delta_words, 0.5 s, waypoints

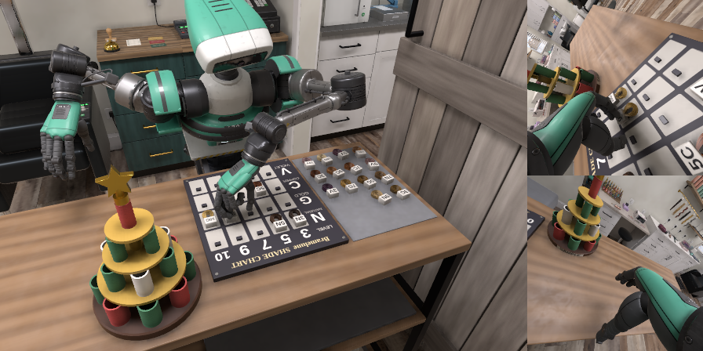R -438 480 711, 0 100 -1, -4 -1 -100, 96, tips 15 -12 123, 21 106 124, 4 106 125, -13 107 122, -28 104 102. L -63 597 665, 14 98 -14, 94 -8 34, 35, tips 15 -20 124, 22 -67 123, 6 -73 125, -10 -40 66, -21 -39 59. Base. Camera 1503, 0 60 80, 100 0 0

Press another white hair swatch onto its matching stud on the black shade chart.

R right 2 up 1 near 3 tipaway 0 L right 30 up 20 away 10 tipaway 1 tipright 2 open 7t500500500i503487504m500499500r500501499l500500499 B500500500
